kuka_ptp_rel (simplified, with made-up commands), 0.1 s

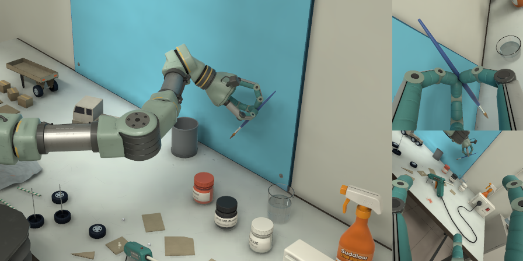R joints 31 50 -19 117 141 -64 49, 437 -124 959, 13 99 -7, 98 -12 16, 142, tips 0 -82 147, 71 41 147, -71 41 147. L joints 92 12 76 82 112 109 144, 596 642 1005, 83 20 -52, 7 -97 -25, 3, tips 0 12 133, 7 -6 132, -6 -6 133. Torso joints 220. Camera 870 -841 1802, -25 83 -50, 95 30 3

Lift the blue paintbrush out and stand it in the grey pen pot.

R: PTP_REL {A1 -0.07, A2 -0.03, A3 0.00, A4 -0.03, A5 -0.02, A6 -0.02, A7 -0.07}
L: PTP_REL {A1 -0.44, A2 1.30, A3 -0.33, A4 1.17, A5 -0.10, A6 0.12, A7 0.23}
L: GRIP(0.0)
